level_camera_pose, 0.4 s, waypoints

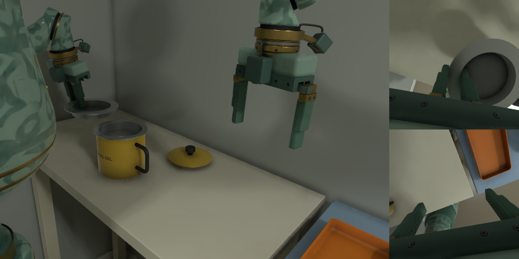R 123 171 455, 0 100 0, 61 0 -80, 110. L -318 265 827, 11 98 17, 84 -1 -54, 20. Base. Camera 417, 2 37 93, 100 -6 0
R531543364500600500561500420110 L421566457511598517584499446020 B500500500

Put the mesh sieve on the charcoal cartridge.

L442565446516598512566498425000
